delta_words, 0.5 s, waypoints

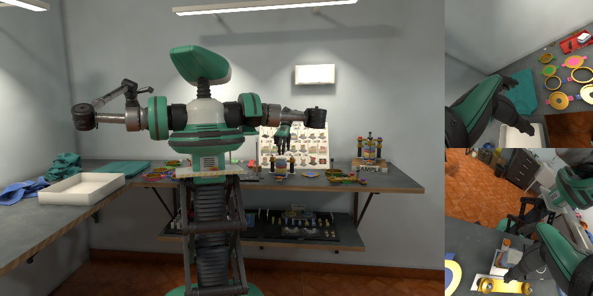R 326 366 1788, 1 100 -1, -50 0 -87, 96, tips 15 -11 124, 24 105 125, 6 104 126, -10 41 66, -21 39 59. L -464 188 1811, -1 100 -1, 16 -1 -99, 96, tips 15 12 123, 21 -106 124, 4 -106 125, -13 -107 122, -28 -104 102. Base. Camera 523, -1 19 98, 100 3 0

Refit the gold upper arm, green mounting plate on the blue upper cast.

R right 114 up 7 near 40 tipaway 1 cw 54t500499500i500500500m500501500r500500500l500500500 L up 1 tipaway 0 B500500500
